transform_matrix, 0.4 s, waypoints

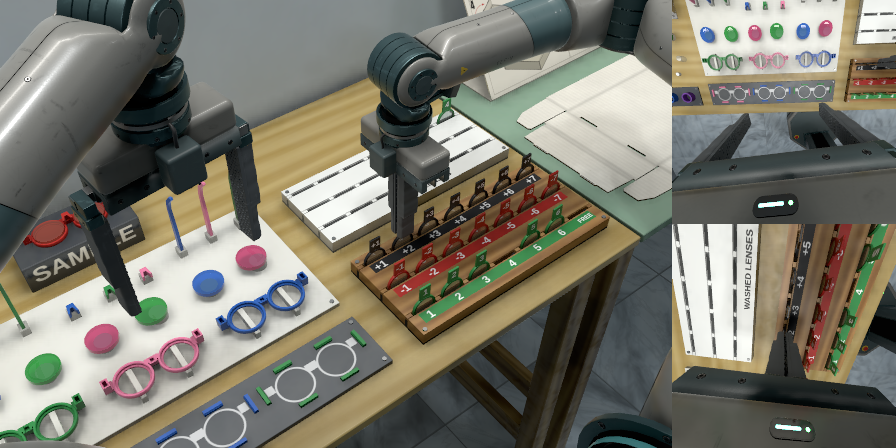R 561 -95 38, 0 0 -100, -99 11 0, 2. L 511 247 263, 0 0 -100, 0 -100 0, 128. Base. Camera 49 437 771, 56 -45 -70, -66 -75 -5
right matrix: -0.113 -0.994 -0.004 0.561 -0.994 0.113 -0.003 -0.095 0.003 0.004 -1.000 0.038; gripper: 0.002
left matrix: 1.000 0.001 -0.002 0.511 0.001 -1.000 0.001 0.247 -0.002 -0.001 -1.000 0.263; gripper: 0.128
base: 0.000 0.000 0.000

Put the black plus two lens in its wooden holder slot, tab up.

right matrix: -0.113 -0.994 0.005 0.561 -0.994 0.113 -0.003 -0.096 0.003 -0.005 -1.000 0.037; gripper: 0.026
left matrix: 1.000 0.001 -0.002 0.511 0.001 -1.000 0.000 0.247 -0.002 0.000 -1.000 0.263
